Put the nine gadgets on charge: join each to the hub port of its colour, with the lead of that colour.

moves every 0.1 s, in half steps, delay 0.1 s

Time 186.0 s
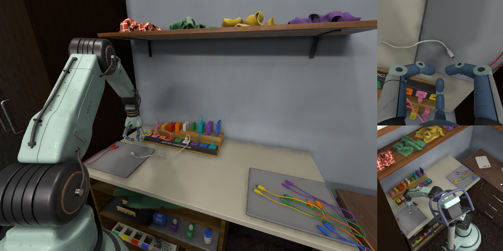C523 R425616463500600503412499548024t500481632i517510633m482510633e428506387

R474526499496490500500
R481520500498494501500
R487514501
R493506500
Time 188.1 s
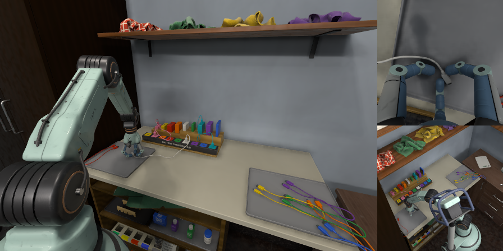C523 R421639459500600499409501540024t500481632i517510633m483510632e425518396

R500502500
R500504500
R500506500
R500500500
Rm500501501
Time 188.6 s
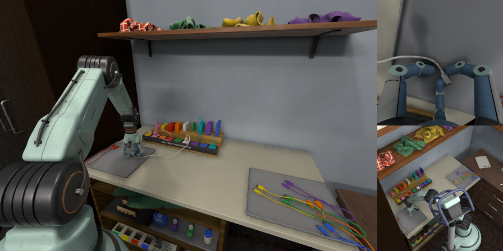C523 R421639459500600499409500540023t500481632i517510632m483509632e425518396

hold
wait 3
Rt500505500i496498500m504498500
hold
Ri496498500m504498500
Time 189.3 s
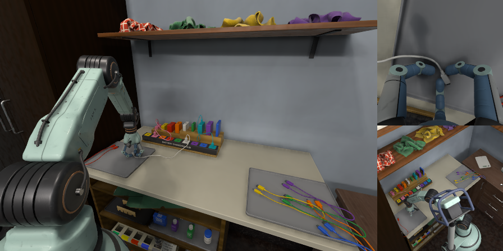C523 R421639459500600499409500540022t500481632i517510633m483510632e425518396

Rt500504500i500500499m504498500
Ri500501500m505498500
Rt500504501i500501500m505498500
Rt500504501m505497500
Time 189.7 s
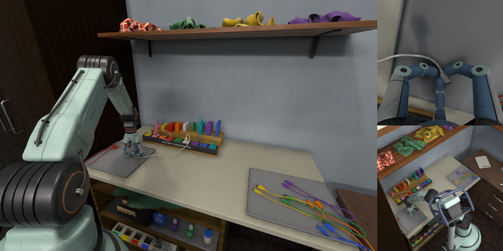C523 R421639459500600499409500540015t500487632i516508633m486508633e425518396

Rt500504500m505497499
R501502497500500500500t500505499i499500499m506497499
Rt500505500m506497499
Rt500504500m506497499
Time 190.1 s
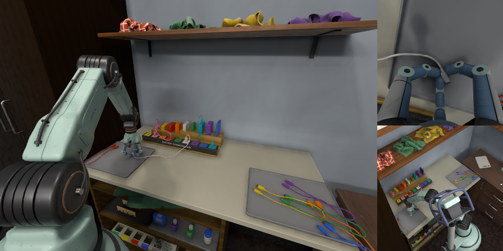C523 R421638459500600500409500540011t500492633i517509634m488506634e425518395

Rt500499500m506497499
Rm506497498
Ri498500499m506497498
Rt500504498i495499497m505498496
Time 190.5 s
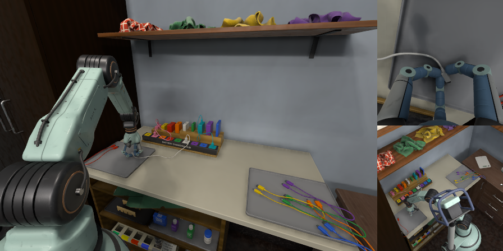C523 R421638459500600500409500540009t500493633i518509634m491505634e425518395

Rt500507496i491497495m507496494
Rt500509495i488495493m510495492
hold
Rt500506496
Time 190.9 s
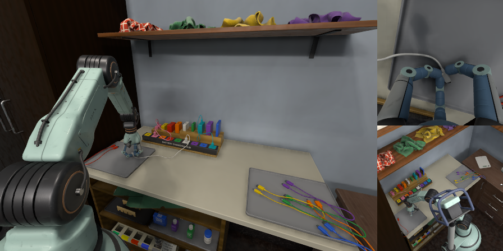C523 R421639459500600499409500540006t500495632i517509633m491505633e425518395

R500498500
R498494501t500504497i491496495m508496494
R498486501t500503498i492496496m507496495
R501480502
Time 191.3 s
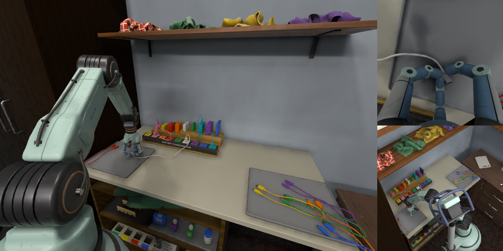C523 R421638459500600499409500540006t500496632i517509633m491505633e425517395

R500472500
R500466500i492497496
R500462500
R500466500
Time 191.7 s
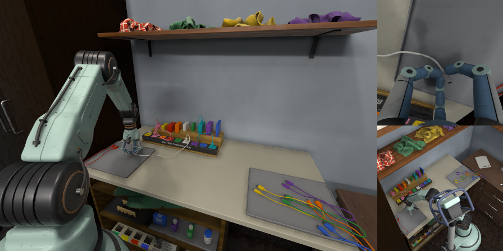C523 R421632459500600500409500540006t500495632i517508633m491505633e425514393

R500472500
R500482500
R500492500
hold
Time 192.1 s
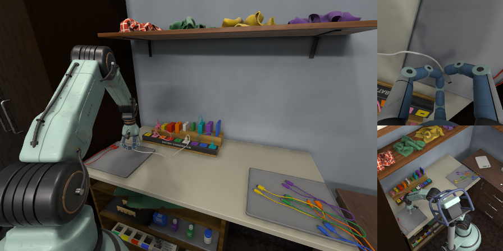C523 R421626459500600500409500540006t500495632i517508633m491505633e425511391

hold
R500492500503504501500
R500484500504510502500
R502476499505516504500
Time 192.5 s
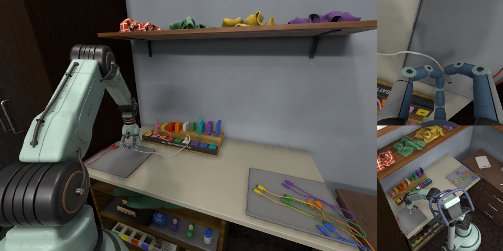C523 R421625459500600500409500541006t500495632i517508633m491505633e426510390

R502470499508522505500
R503458498511530507500
R507452496512538509500
R516446495511546510500
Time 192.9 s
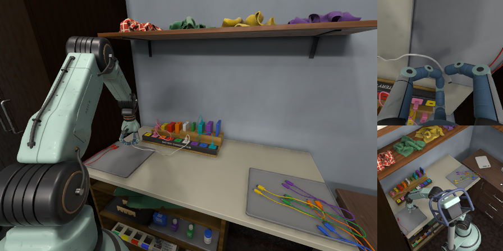C523 R421618459496600506417493556006t500495632i517508633m491505633e427504386

R525444492512552512500
R532448488513554513500
R540452485513556513500
R551456483511558514500
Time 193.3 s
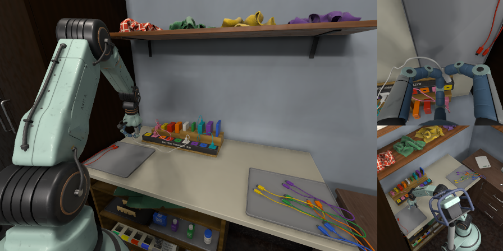C523 R426607458492598518445481581006t500495632i517508633m492505633e430495376

R559464481508560514500t500505497i491497495m508496494
R565470480508560514500t500505496i490496494m509495493
R568474477508558514500t500506496i489496494m510495493
R570474476508558514500
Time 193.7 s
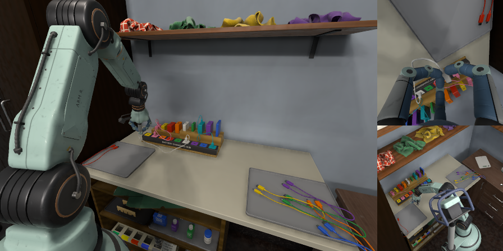C523 R438598454492595530488470595006t500496632i517508633m492505633e435488366

R569474479510558513500
R569474482513558513500
R570476484513558513500
R572474487513558513500
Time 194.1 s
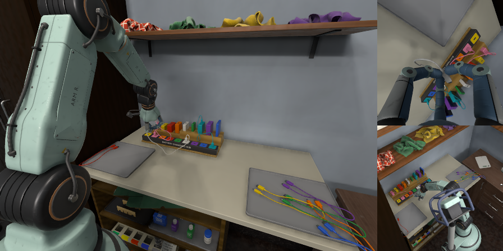C523 R454592449497592540533463587006t500496632i517509633m492505633e439483357

R573474489514558515500
R574474490515558514500
R573472493515556514500
R573472498518556515500
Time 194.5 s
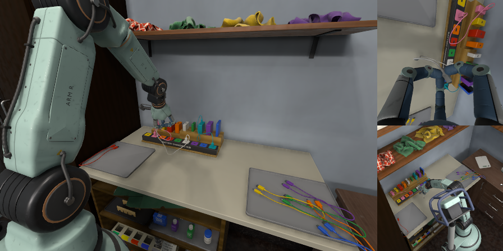C523 R470586447506587549571462559006t500496632i517509633m492505633e441481351

R574472499520556514500
R577472500521556515500
R575472501524556516500
R566478509524554516500
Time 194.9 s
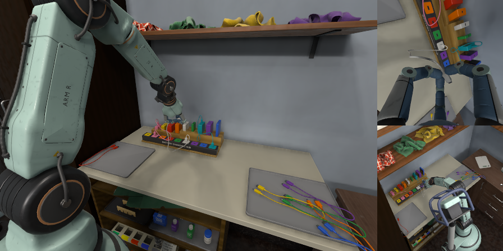C523 R487580447518581556592466519006t500496632i517509633m492505633e443480349

R556482520525550518500
R541488533527546521500
R530494545528546523500
R515502559529542525500
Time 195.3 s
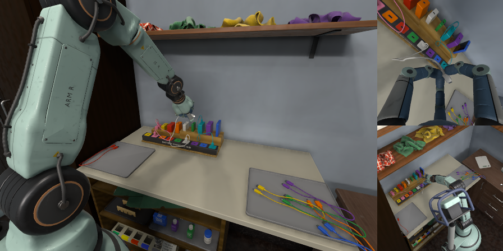C523 R500575451529573561596481477006t500496632i517509633m492505633e446481350

R500508573531540528500
R485514586533536531500
R473518598534534533500
R464520603535532535500
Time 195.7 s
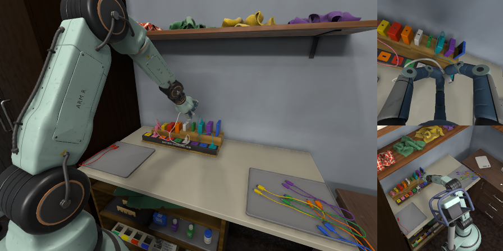C523 R501577467533565568585510448006t500496632i517509633m492505633e448487360

R461522605535530535500
R467522604535526535500
R476522599533524531500
R483520592531522528500
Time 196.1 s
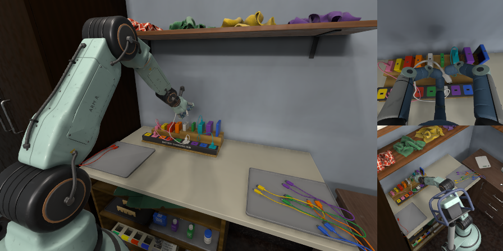C523 R494581489534556576564545438006t500496632i517509633m492505633e449497375

R488520584528518523500
R495518573525514518500
R501516563521510515500
R507512547515506510500
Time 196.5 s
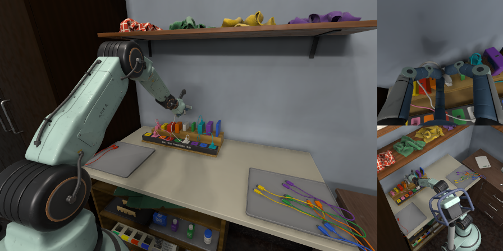C523 R492586507535546581545568442006t500496632i517509633m492505633e449510387

R509510534510504505500
R507506524508502502500t500504497i490497495m508495494
R505504516505502501500t500503498i492498496m507496495
hold
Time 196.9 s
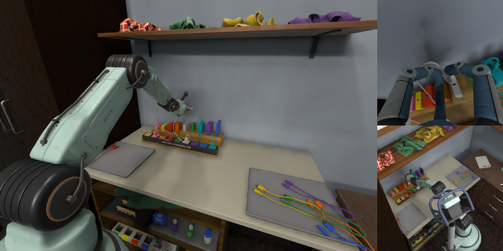C523 R494588516536541584539575447006t500496632i517509633m492505633e450518392

R501500502
hold
hold
hold
R500506500502500499500
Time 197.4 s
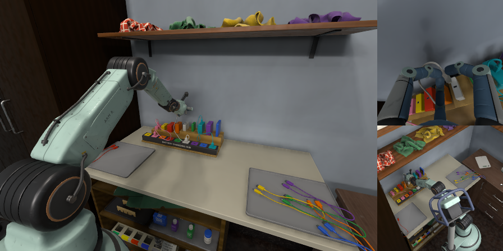C523 R494588517536540584538576447006t500496632i516509633m492505633e450519393

R500512500503500498500
R500522500505502497500
R501530502509502495500
R501536502510500497500
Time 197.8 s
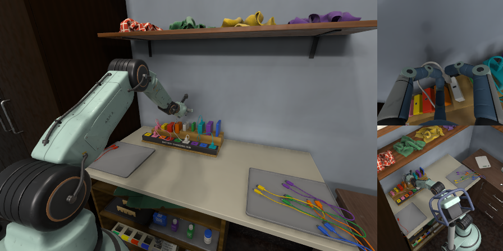C523 R494591517538537585539577449006t500496632i516509633m492505633e450520393

R500534500510498497500
R500526500506498499500
R500514500503498501500
R500508500
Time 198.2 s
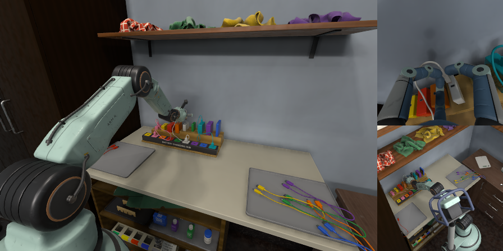C523 R494597517537532587541579454006t500496632i516509633m492505633e451525396

hold
hold
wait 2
R501502502502498499500
R501506502503496501500
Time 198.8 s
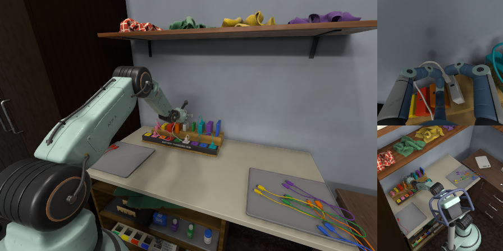C523 R494598517537532587541579454006t500496632i516509633m492505633e451526396

R501508502503496501500
R499506503501496502500
R499504503
hold
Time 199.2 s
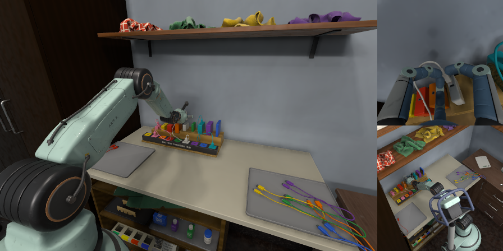C523 R494599518534530589542580457006t500496632i516509633m492505633e452527396

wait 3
R499502498
R500504496
R499506494
R500508496
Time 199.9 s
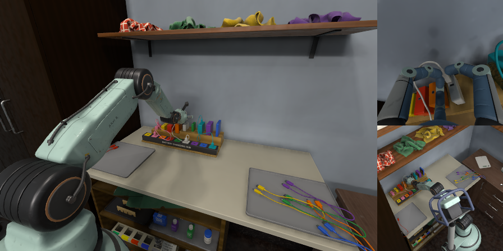C523 R494600517534531589542580457006t500496632i516509633m492505633e453527397

R500510500
R500512504
R500510504
R499506503
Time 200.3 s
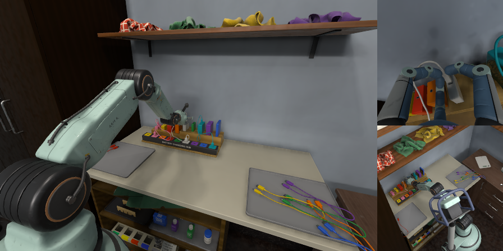C523 R494602517534531589542580457006t500496632i516509633m492505633e453529397

R499504503
R499506503
R499506503
R500506504
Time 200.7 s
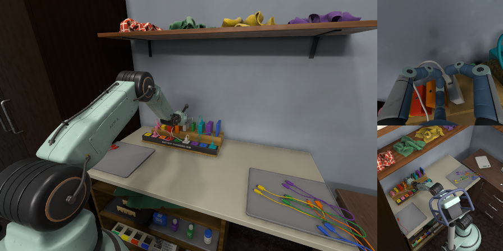C523 R494603518534531589542580457006t500496632i516509633m492505633e453530398

R500508504
R499508503
R500500500t500504497i492496495m508496494
Rt500505497i491496495
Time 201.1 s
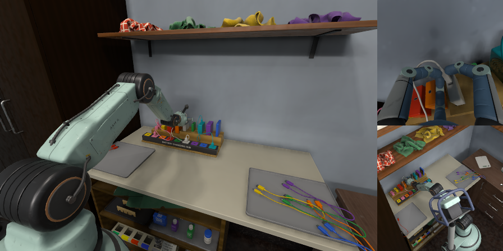C523 R494604519534530589542580457006t500495632i517509633m492504633e453532398

hold
R500500500
hold
hold
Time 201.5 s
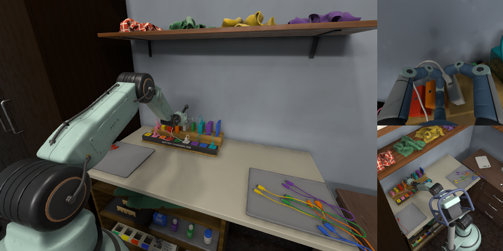C523 R494604519534531589542580457006t500496632i517508633m492504633e453531398

R501502497498500501500t501504497i492497496m507496495
R500502496497500502500t501505496i490496494m509495493
R500504493491500505500
R499504491488500507500t501507495i488496493m511494492
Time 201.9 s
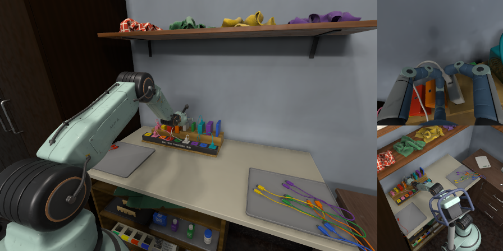C523 R494604518534532589541580456006t500496632i517508633m492504633e453531398

R500504493486500508500i487495493m512494491
R500506493485502509500t501509494i486495492m513494490
R500508493486502508500
R499508494491500508500t501510493m513494489
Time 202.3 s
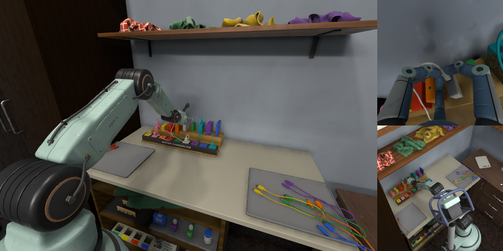C523 R494604517532542585536577448006t500495632i516508633m492503633e453528397

R501510495i486494491
hold
hold
hold
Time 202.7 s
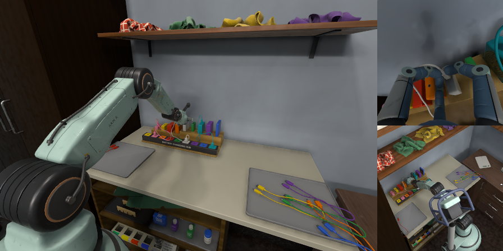C523 R494605516531546583534577445005t500495632i516508633m492503633e453527396

R500500500500500500500
hold
hold
hold
R500500500
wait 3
Ri487493491
Rt500503496i490495494m508497493
Rt500493499i496498497m499502497
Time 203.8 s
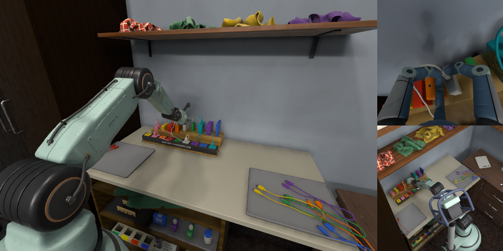C523 R494605516531546583534577446005t500495632i516509633m492503633e453527396

Rt500487501i499500500m493505500
Rt500487502
Rt500490502i500501501m495505501
Rt500494500
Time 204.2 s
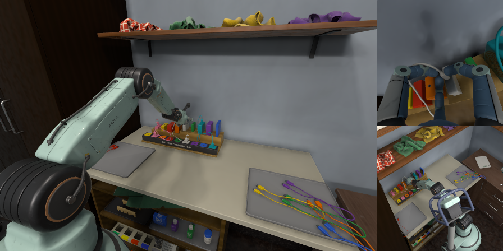C523 R494605516531546583534577446015t500485632i515509632m487506632e453527396

Rt500496500
hold
R500500496
R498500489497500499500t500500501
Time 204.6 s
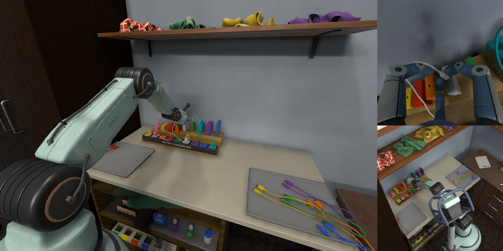C523 R494605516531546583534577445022t500479632i515509633m484509633e453527396

R494492483
R492484479t500502500
R489480474
R490478471t500502500
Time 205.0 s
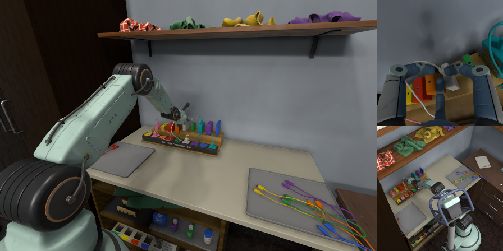C523 R493603513531547583534576445021t500480633i515509633m484509633e452523394

R493482476
R495490484t500501500
R498494492
hold
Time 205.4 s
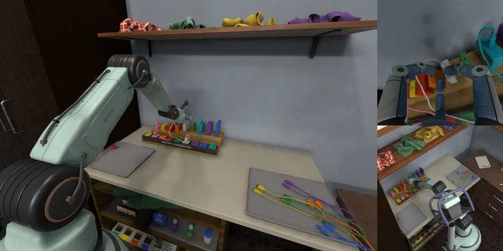C523 R491599508531547583534576445020t500482633i515509633m484509633e451517391

hold
R499500498t500499500i501500500m499500500
R496494493t500498500i502501500m499501500
R493488488
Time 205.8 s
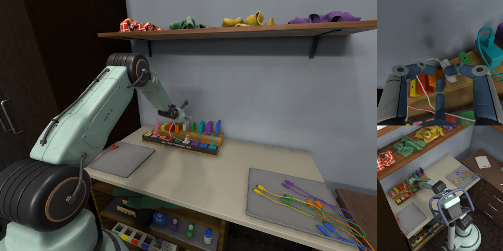C523 R491599507531547583534576444021t500482633i515509633m484509633e451516391

R489482481496496498500
R481480476491492494500
R472478473487488489500
R462484469481482484500
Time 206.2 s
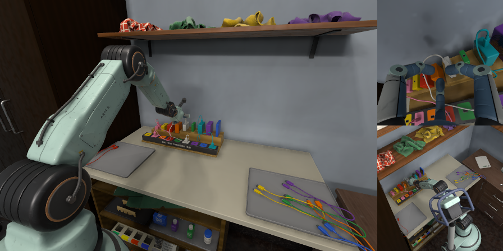C523 R487595503529549582539572443024t500480633i517510633m483510633e450511387

R455488471477472477500
R449492474472464470500
R443500479469458465500
R440508485467452461500
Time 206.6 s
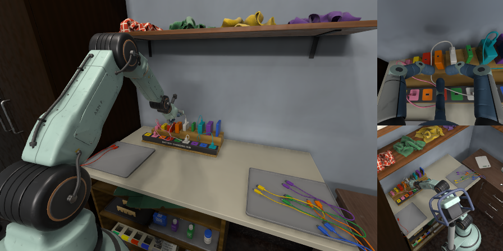C523 R477593496522559578565551443024t500480633i517510633m483510633e446503382

R442512489468452463500
R443510490470452466500
R440510490473448467500
R435514490473442467500
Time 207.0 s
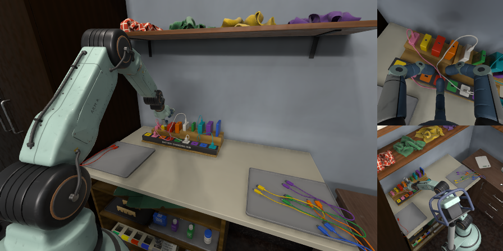C523 R464596493513571569592517464024t500480633i517510633m483510633e442501381

R435514490475438466500
R437514489475436466500
R437512489477436470500
R437512489478436471500
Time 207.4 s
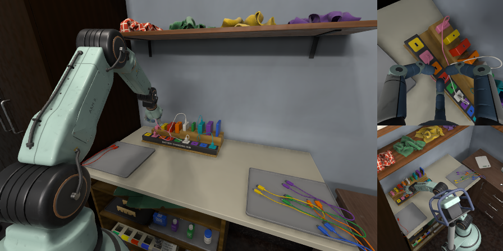C523 R449599490503582558599489510024t500480633i517510633m483510633e438501382

R440514490480436470500
R440514490481434472500
R440514490482432474500
R440512490483432475500
